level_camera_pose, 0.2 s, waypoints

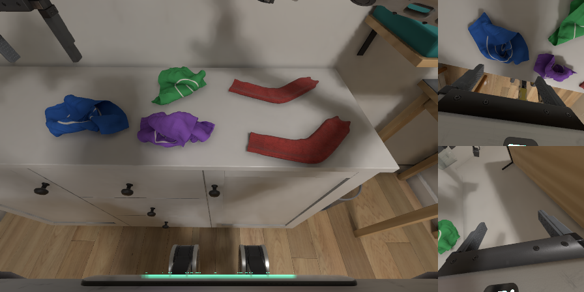R 39 35 441, -82 -11 56, 26 -95 19, 110. L -332 173 337, 0 100 0, 100 0 0, 110. Base. Head 0 54. Camera 1175, 0 81 58, 100 0 0
R510509360418489556526405519110 L417543334500600500600500500110 B500500500 E500500

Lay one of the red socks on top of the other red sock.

R520522363428511569544431557110
